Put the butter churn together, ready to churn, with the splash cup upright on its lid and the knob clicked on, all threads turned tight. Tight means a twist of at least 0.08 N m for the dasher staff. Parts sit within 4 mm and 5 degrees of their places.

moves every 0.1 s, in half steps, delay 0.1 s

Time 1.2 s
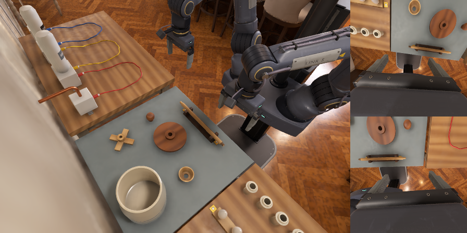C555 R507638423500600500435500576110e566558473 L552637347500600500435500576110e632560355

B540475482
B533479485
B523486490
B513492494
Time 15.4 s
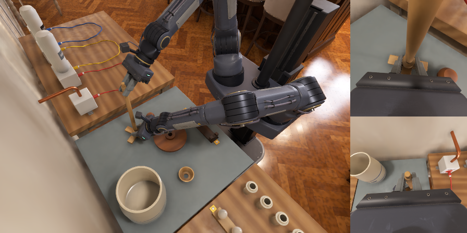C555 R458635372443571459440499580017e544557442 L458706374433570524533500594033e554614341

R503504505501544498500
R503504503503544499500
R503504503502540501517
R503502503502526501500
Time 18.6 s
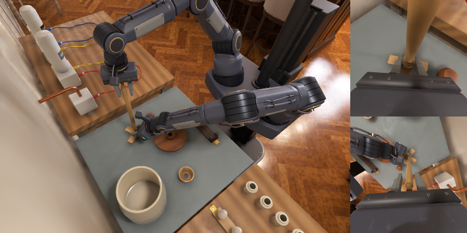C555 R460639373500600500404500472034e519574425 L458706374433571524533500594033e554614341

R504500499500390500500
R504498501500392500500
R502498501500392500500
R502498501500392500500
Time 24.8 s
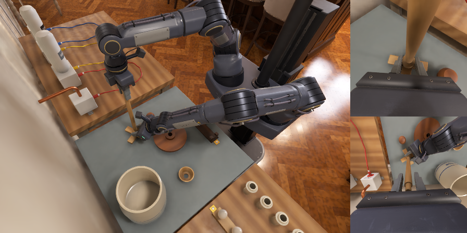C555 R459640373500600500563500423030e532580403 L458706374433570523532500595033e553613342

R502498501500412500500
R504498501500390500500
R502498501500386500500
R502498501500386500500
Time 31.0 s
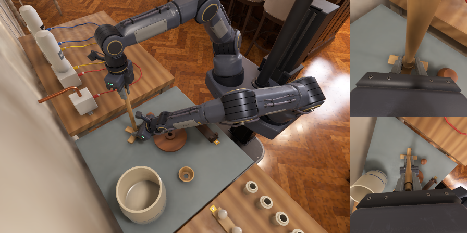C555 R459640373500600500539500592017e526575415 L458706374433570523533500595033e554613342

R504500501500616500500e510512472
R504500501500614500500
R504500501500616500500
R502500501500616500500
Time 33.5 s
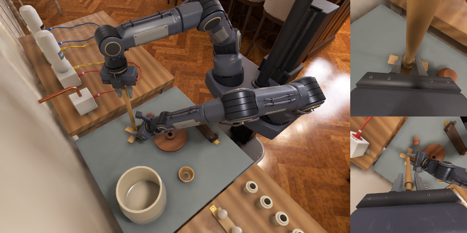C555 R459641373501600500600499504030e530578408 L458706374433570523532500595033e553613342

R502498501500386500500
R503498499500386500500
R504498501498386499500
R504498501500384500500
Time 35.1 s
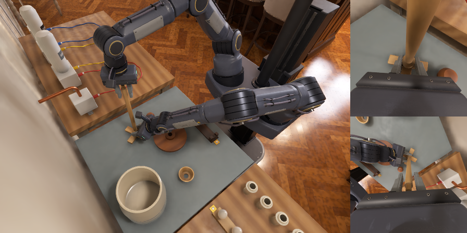C555 R459641373501600501402501482030e519575423 L458706374433570523532500595033e553613342

R504498501498386499500
R504498499500384500500
R502498501499386502500
R502498501499384502500
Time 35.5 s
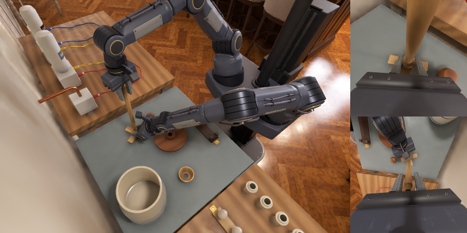C555 R460641373501600500445501416030e517575426 L458706374433570523532500595033e553613342

R502498501498382499500
R502500501500384500500
R502500501500384500500
R504498499500410500500
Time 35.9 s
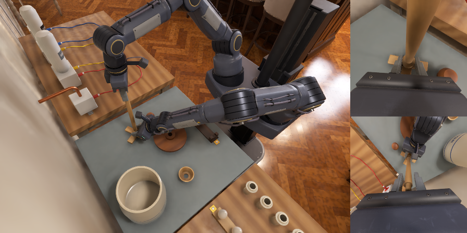C555 R459641373500600500526500403030e514576430 L458706374433570523532500595033e553613342

R504498501500454500500
R504498499
hold
hold
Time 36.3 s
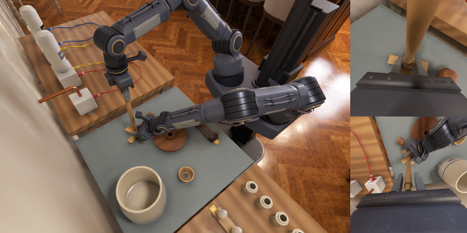C555 R459641373500600500554500416030e513577431 L458706374433570523532500595033e553613342

R502498501500500500470
hold
hold
hold
hold
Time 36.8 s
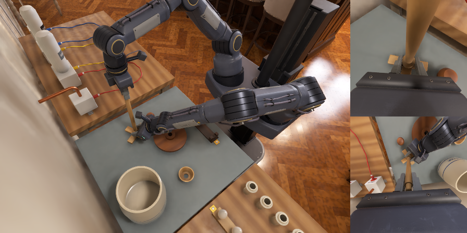C555 R459641373500600500554500416017e513577431 L458706374433570523532500595033e553613342

hold
R503500499500526500500
R503500499500570500500
R504500499500602500500
R504500499500614500500e515496480
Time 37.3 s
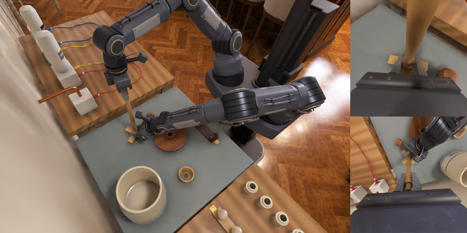C555 R459641373500600500535500406017e513577430 L458706374433570523532500595033e553613342

R504500499500614500500
R503500499502618501500
R503500499502614501500
R502500501502614501500
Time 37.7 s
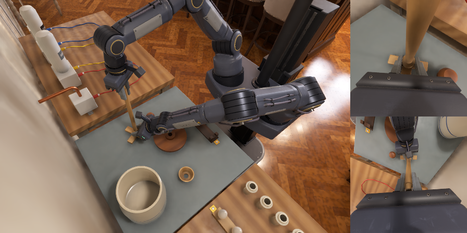C555 R459641373500600500455500411017e516575427 L458706374433570523532500595033e553613342

R504500501502614501500
R504500501502616501500
R504500501502616501500
R504500501501614498500
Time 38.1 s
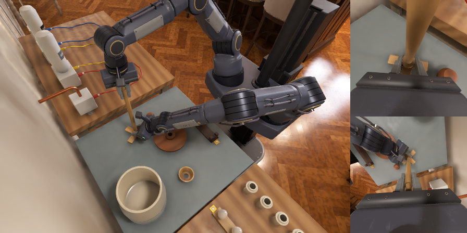C555 R459641373500600500404500472017e519575424 L458706374433570523532500595033e553613342

R504500501501614498500
R504500501503616499500e512506472
R504500499503616499500
R504500501503616499500
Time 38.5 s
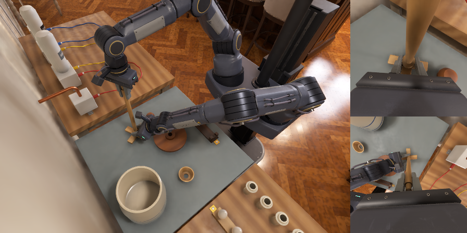C555 R459641373500600500414500551017e522574421 L458706374433570523533500595033e553613342

R504500501501616498500
R504500501501616498500
R504500501501614498500
R504500499501614498500e510512472
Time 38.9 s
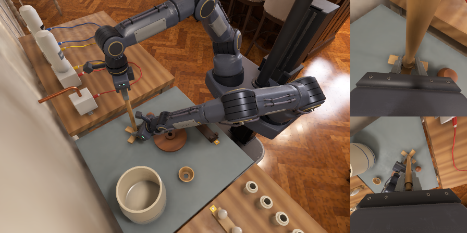C555 R459641373500600500479500598017e525574417 L458706374433570523533500595033e553613342

R504500501501616498500
R503500499500616500500
R502500501500616500500
R502500501500614500500
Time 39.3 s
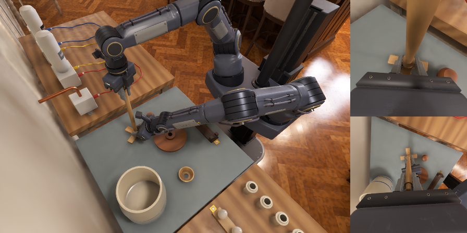C555 R459642373500600500557500582017e528576412 L458706374433570523533500595033e553613342

R502500501500618500500
R504500501502616501500
R504500501502612501500
R504500501501618498500e508520471
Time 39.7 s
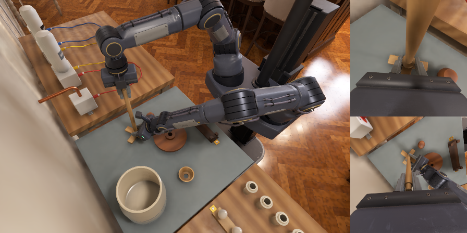C555 R459642373500600500599500515017e530577409 L458706374433570523532500595033e553613342

R502500501501618498500
R503500499503616499500
R504500501503594499500
R504500501500550500500
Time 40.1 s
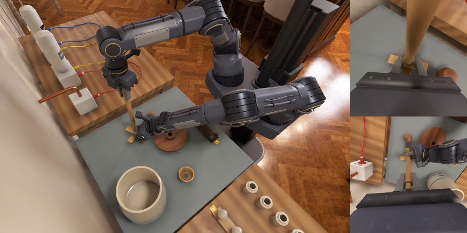C555 R459642373500600500579500439017e532580403 L458706374433570523533500594033e554613342

hold
R502500501
R502500501500502500500
hold
hold
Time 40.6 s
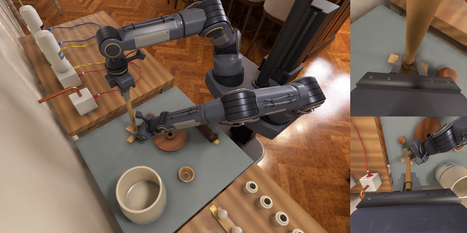C555 R459642373500600500564500423017e532581403 L458706374433570523533500594032e554613342

R504500501500500500519 L500498500500500500520
hold
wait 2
R502500501
hold
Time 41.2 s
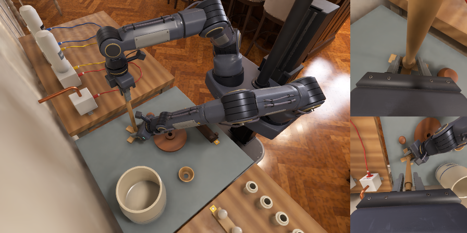C555 R460642373500600500564500423034e533581403 L458706374433570523533500594052e553614342

R502484501500496500500
R502460501500488500500
R503434503500478500500 L502482501
R507414504500470500500 L502454501
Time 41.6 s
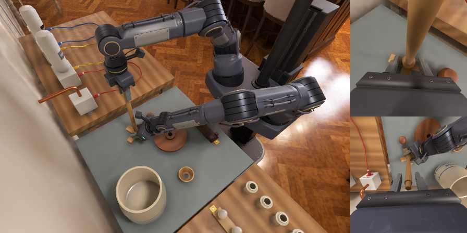C555 R459639373500600500566500425036e532580403 L458706374433570523533500594052e553614342

R520418515500466500500 L500420500501500503500
R542438531500464500500 L499396502
R565466545500464500500 L501386503501500503500
R580484557500462500500 L499376502501500503500
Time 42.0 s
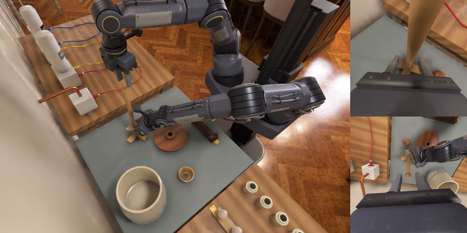C555 R463624376500600500582500442036e534575409 L457693374432570524533500594052e557605341

R588496564500464500500e584438556 L500380500501500503500
R589500566500464500500e581444567 L498378499501500504500
R583498560500466500500 L499388502
R566498548500472500500 L499408502501500503500
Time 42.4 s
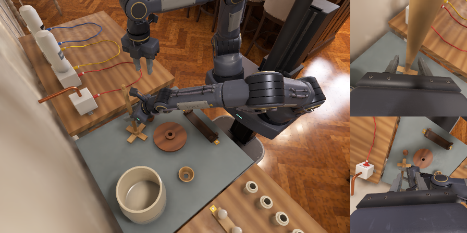C555 R480622389500600500594500466036e552561422 L457667374431568524533500594052e565593340

R542500531501458498500 L499438502502500501460
R520500515501422498500 L500470500502500501460
R507498504500394500500 L500492500500500500460
R501498503500386500500
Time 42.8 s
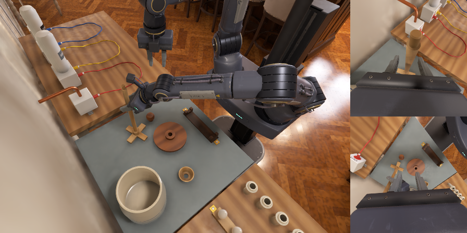C555 R489622396501600500600500502036e557556435 L457654374430567525533500594052e569588339

R504498501500384500500
R502498501500384500500 L504498501499500502463
R502498501500382500500
R502498501500384500500 L503498499500500500500
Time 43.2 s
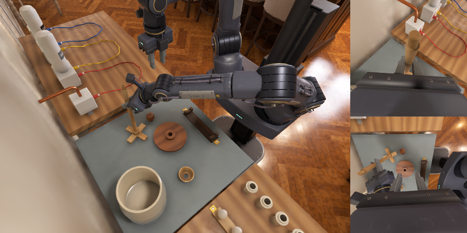C555 R489622396500600500567500574036e552555443 L457654374430567524533500594018e569588340

R504498501500408500500e488502511
R504498499500452500500
hold
hold
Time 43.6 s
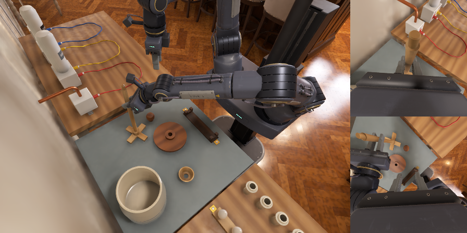C555 R489622396500600500511500599036e549555446 L457654374430567524533500594017e569588339

R502500501
hold
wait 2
L503468497500492500500
R504500501499498502536 L503436491500482500500
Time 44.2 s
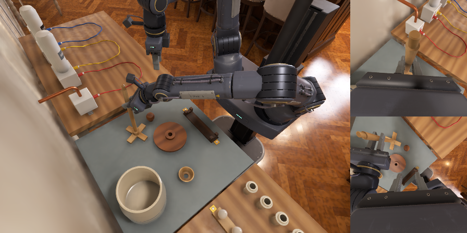C555 R489622396500600500511500599036e549555446 L457654374430567524533500594017e569588339

R506514496496492505500 L508412471499474502500e531450527
R508530490494486511500 L514410448499470502500e538452519
R510546482490478516500 L516412429500470500500e539456515
R512556479488472521500 L517412425500470500500e537462515
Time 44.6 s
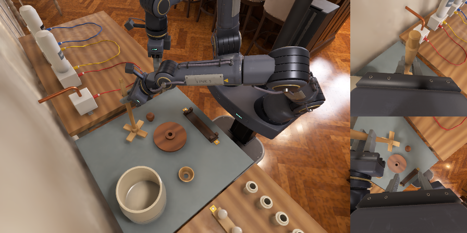C555 R490625395497600498505502600058e550555448 L458639368427567513517500599017e575579345

R512562477488470523500 L517412424500468500500
R512560477488470523500 L517416424499468502500
R512562477488468523500 L516416421499468502500
R512562477488468523500 L519420420500470500500
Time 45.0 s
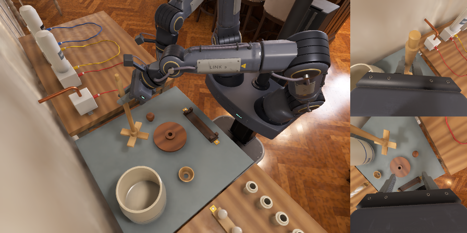C555 R492638390483598488484509598072e551554453 L461621352426567496495500600017e582571348

R512560477488470521500 L519426418500472500500
R512558477487470521500 L520438416500474500500
R514562477486470523500 L521448408499476502500
R515560475486470523500 L522458404499478502500
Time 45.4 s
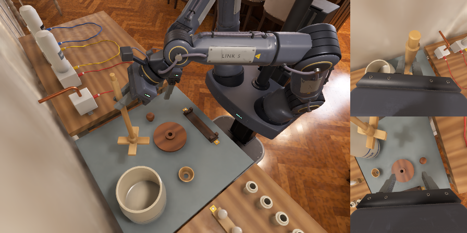C555 R494651385472593475461513591072e551554452 L465607335428567482475500597017e585569348

R515558475488470523500 L525470401500482500500
R513560475488470523500 L525478395500482500500
R515560475488468523500 L525488390500484500500
R515558475488470521500 L525494395497486501500
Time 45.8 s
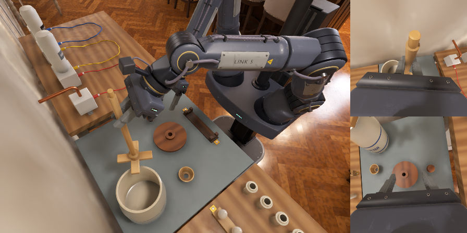C555 R496664380465585460440513579072e549555444 L469600315432567472461499592017e587570344

R515558475488470523500 L522502410497490501500
R515558474486470523500 L518508434500492500500
R517558476486468523500 L510514463
R516556478487470521500 L504516487
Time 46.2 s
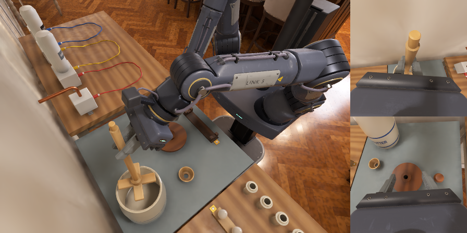C555 R499677375463575445423507563072e544561427 L474601296434567466454500589017e587572339

R515548482490474518500 L502512501
R513538486491480514500
R507518492495488509500
R503506497
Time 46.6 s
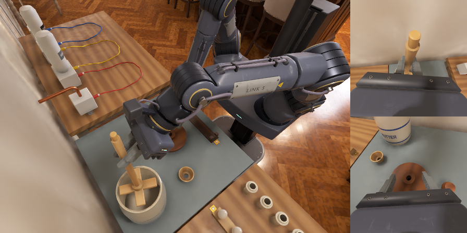C555 R502687371465566433412501547072e538572410 L474603294434567466453500589017e587573338

hold
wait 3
L501498503
R499498502
hold
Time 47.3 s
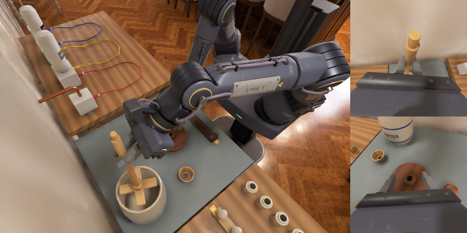C555 R502688370466565432411500545072e537573409 L474603294434567466454500589017e587573338

L501498503
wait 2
R499512497
R496528492 L502502501
R494544487499500502500 L502512501
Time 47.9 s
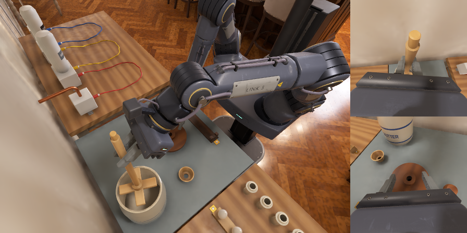C555 R502689370465565432411500545072e537574408 L474603294434567466454500589017e587573338

R493550483 L502522501
R494550485 L502534501
R497542490 L504546501
R499532496 L504566501
